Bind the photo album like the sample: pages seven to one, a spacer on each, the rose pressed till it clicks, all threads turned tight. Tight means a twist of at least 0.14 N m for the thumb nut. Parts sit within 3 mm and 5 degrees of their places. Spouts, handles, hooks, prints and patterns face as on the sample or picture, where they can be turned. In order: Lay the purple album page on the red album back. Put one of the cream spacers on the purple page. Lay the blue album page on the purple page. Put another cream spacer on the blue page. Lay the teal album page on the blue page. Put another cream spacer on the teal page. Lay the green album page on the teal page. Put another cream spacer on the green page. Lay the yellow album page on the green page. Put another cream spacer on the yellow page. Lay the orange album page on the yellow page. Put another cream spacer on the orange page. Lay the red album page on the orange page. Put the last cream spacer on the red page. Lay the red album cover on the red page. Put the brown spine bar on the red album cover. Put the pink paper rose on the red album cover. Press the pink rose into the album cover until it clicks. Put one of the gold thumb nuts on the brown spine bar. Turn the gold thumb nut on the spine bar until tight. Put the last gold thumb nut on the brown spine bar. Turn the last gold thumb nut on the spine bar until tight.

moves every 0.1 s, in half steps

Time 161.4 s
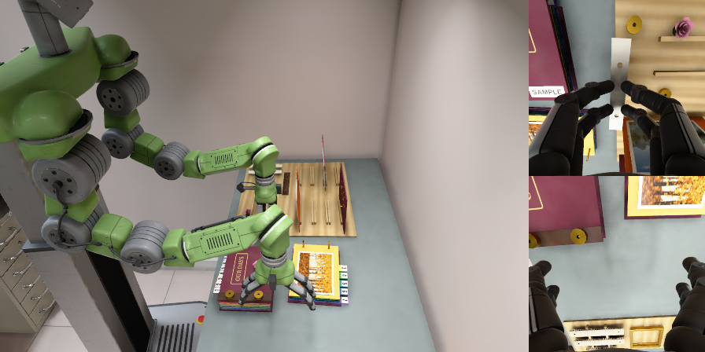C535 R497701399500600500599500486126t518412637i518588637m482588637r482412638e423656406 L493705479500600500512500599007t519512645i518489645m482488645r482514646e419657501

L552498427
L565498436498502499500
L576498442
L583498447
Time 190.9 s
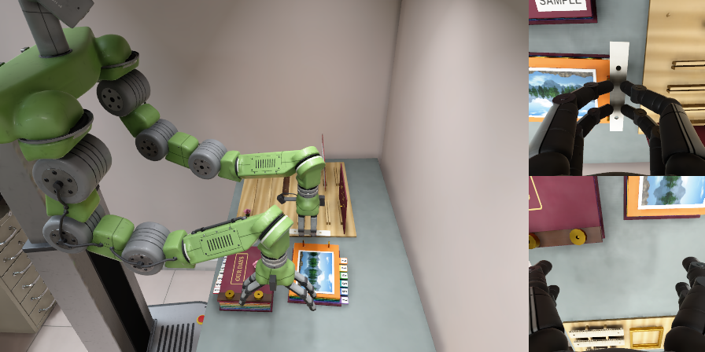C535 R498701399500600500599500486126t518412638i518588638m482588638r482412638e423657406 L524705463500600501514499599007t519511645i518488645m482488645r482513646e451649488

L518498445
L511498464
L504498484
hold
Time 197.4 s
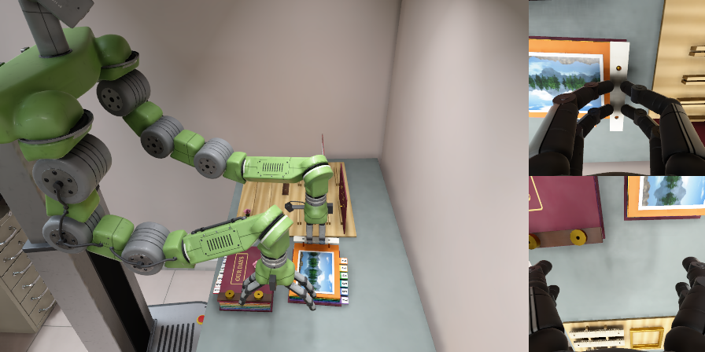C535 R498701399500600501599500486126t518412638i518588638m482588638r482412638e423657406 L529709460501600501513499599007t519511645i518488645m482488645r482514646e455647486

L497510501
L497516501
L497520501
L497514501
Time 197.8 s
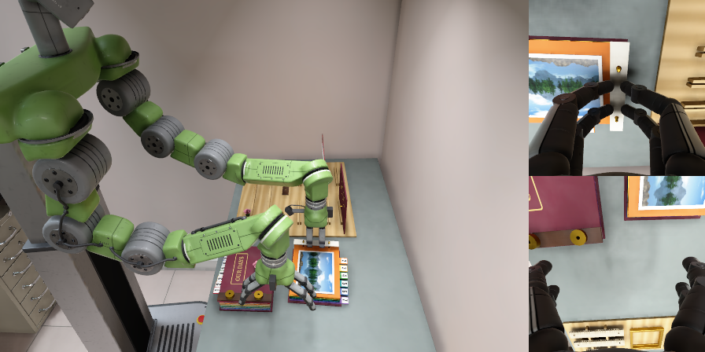C535 R498701399500600501599500486126t518412638i518588638m482588638r482412638e423657406 L529713460501600501513499599007t519511645i518488645m482488645r482514646e455648486

L497506501
hold
hold
L497500501
L497504501
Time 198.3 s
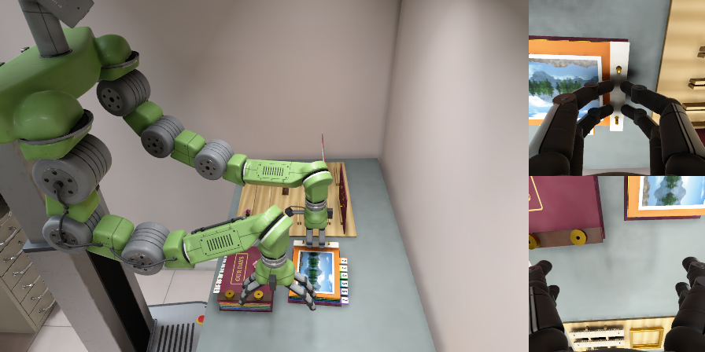C535 R498701399500600501599500486126t518412638i518588638m482588638r482412638e423657406 L529714460501600501514499599007t519511645i518488645m482488645r482514646e455648486

L497506501
L497506501
hold
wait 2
Lt500498500i500504499m500506498r500493498
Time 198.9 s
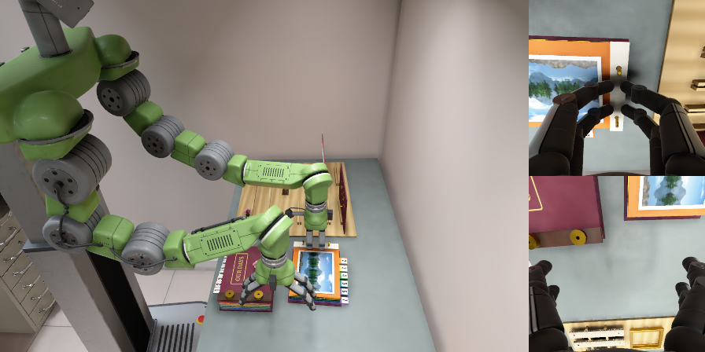C535 R498701399500600501599500486126t518412638i518588638m482588638r482412638e423657406 L529715460501600501514499599007t519511645i518488645m482488645r482514646e455649485

Lt500503500i500498500m500500499r500499499
Lt500508502i500492502m500493501r500505501
Lt500510502i500490502m500490502r500508501
hold
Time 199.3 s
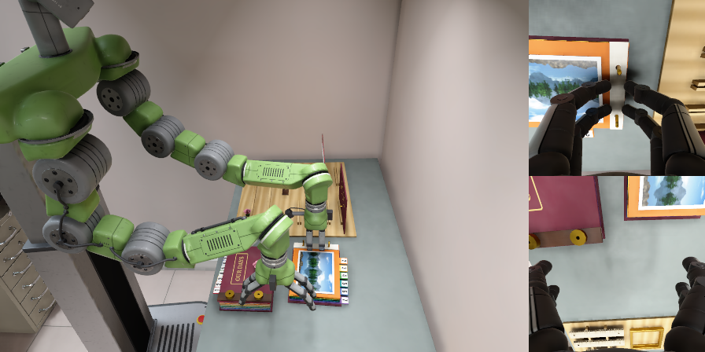C535 R498701399500600501599500486126t518412638i518588638m482588638r482412638e423657406 L529715460501600501514499599019t519518646i518483646m482484646r482517646e455649485

Lt500504500
Lm500498500
hold
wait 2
R502498507 L499494502
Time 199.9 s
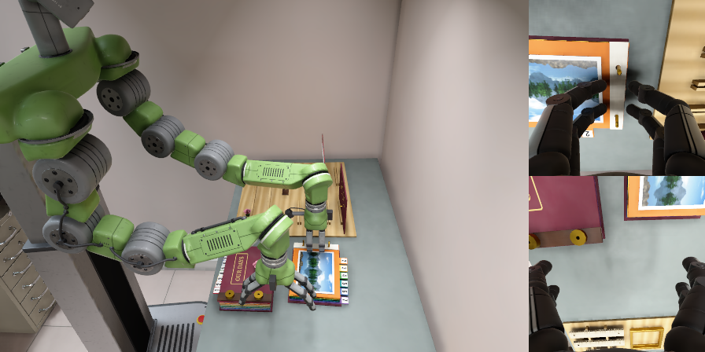C535 R498701399500600501599500486126t518412638i518588638m482588638r482412638e423657406 L529715460501600501514499599027t519522646i518479647m482479647r482521647e455649485

R507498517 L499488502
R514498533 L497476508500502500500
R523498549 L496464516500508500500
R532498565 L499452532500518500500
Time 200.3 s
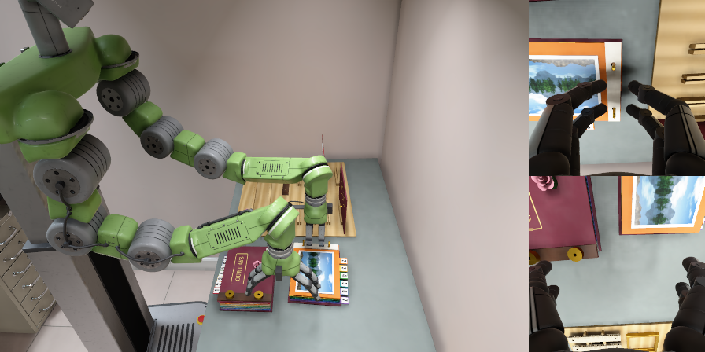C535 R502701407500600500599500486126t518412638i518588638m482588638r482412638e426656408 L529709462502600501518499598027t519522646i518479647m482479647r482521647e455648486

R539498580 L501444549500526500500
R543498588 L503438563500534500500
R546498591 L505438576502542501500
R544498590 L504440582502546501500
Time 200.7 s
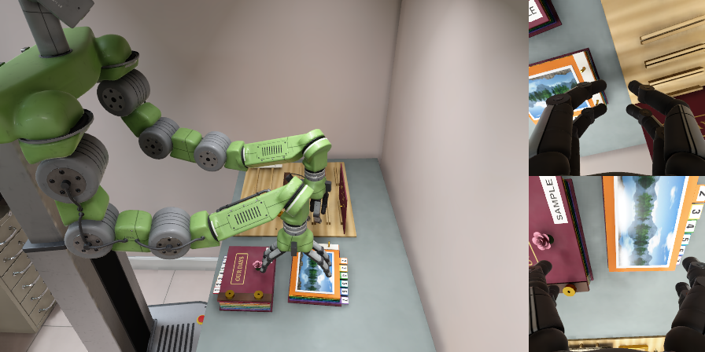C535 R512702426499600500599501486126t518412638i518588638m482588638r482412638e436653414 L530696476502600501544498590027t519522646i518479647m482479647r482521647e454645492

R545498588 L502438584502548501500
R545498588 L502440584502548501500
R545496588501500498500 L504440582502546501500
R542496583e553480542 L503446586502546501500
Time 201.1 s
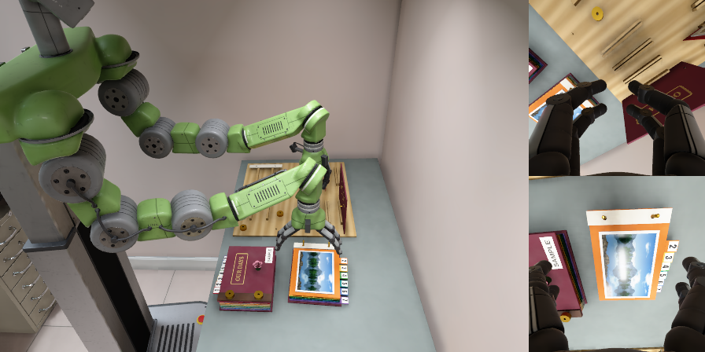C535 R523701446499600500599501486126t518412638i518588638m482588638r482412638e448648423 L532683495503600500573498568027t519522646i518479647m482479647r482522647e454639501

R536498570e530496523 L504454589502548501500e505444538
R527498554e536482530 L504466591502548501500e505462521
R519496536e520484516 L504476595502548501500e509464541
R508498520 L503488599502546501500
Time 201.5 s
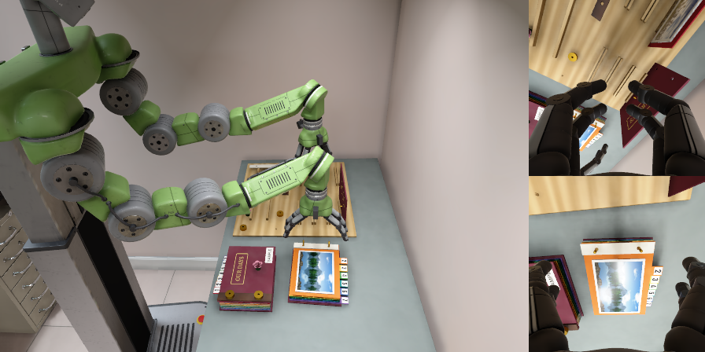C535 R528701456500600500599500486126t518412638i518588638m482588638r482412638e455644430 L533677516502600500593498538027t519522646i518479647m482479647r482522647e455630510

L505490599503546499500
L506496596503546499500e515492546
Re503494499 L509498593501544498500e513502524
L514498579501538498500e526488541
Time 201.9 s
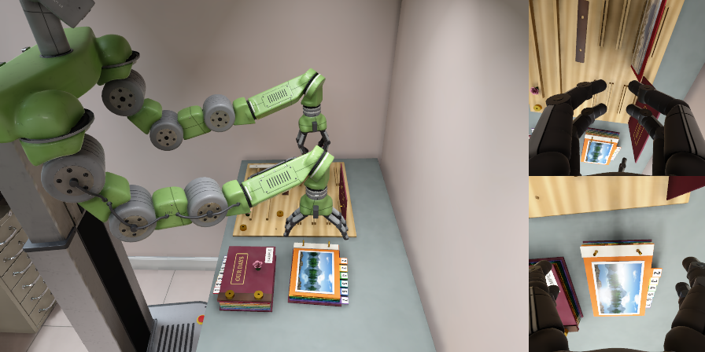C535 R529701457500600500599500486126t518412638i518588638m482588638r482412638e456644430 L535677537503600500600497505027t519522646i518479647m482479647r482522647e458627520

L518500562501530498500e526482533
L517504540501520498500e523488523
Re504500501 L517504519503512499500e521494512
L511502504
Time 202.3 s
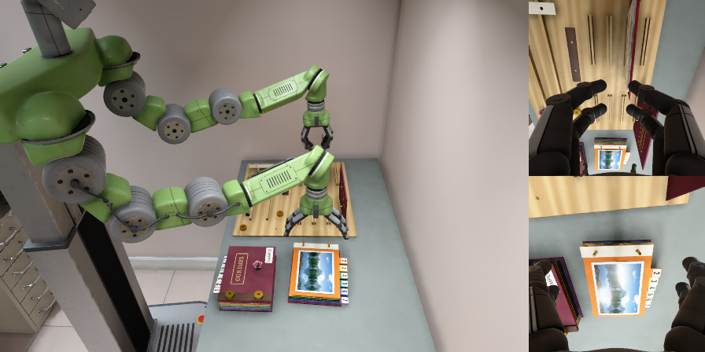C535 R529701457500600500599500486126t518412638i518588638m482588638r482412638e456644430 L540678545503600499600497491027t519522646i518479647m482479647r482522647e462624525

hold
hold
hold
hold
hold
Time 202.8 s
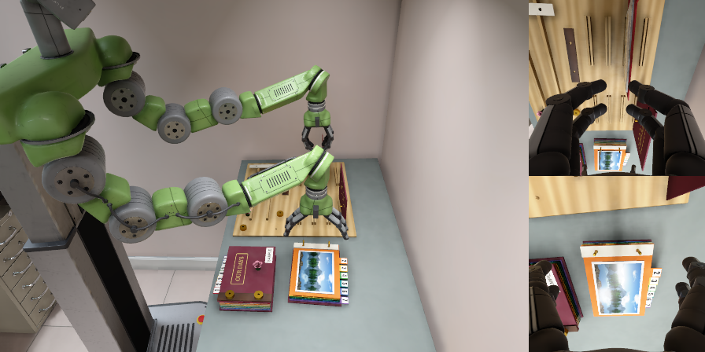C535 R528701457500600500599500486126t518412638i518588638m482588638r482412638e456644430 L540678545504600500600496491027t519522646i518479647m482479647r482522647e463624525

R499500497
R499500496 L498498495
L498498495
R497498497
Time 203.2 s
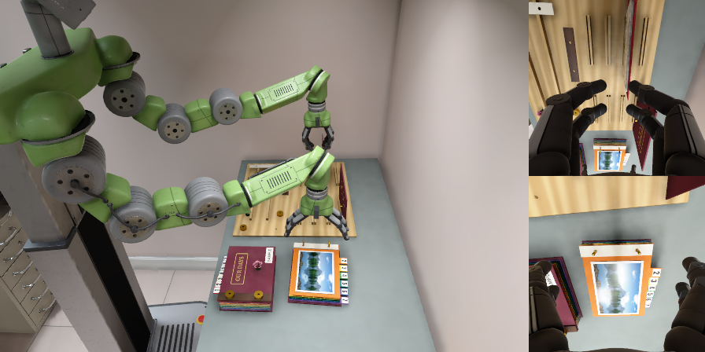C535 R529701457500600500599500486126t518412638i518588638m482588638r482412638e456644430 L540678544504600500600496491027t519522646i518479647m482479647r482522647e463624525

hold
hold
L503500497t500498500i500503500m500503500r500497500
L511504498t500496500i500505500m500506500r500495500
L518512498t500496500i500505500r500495500
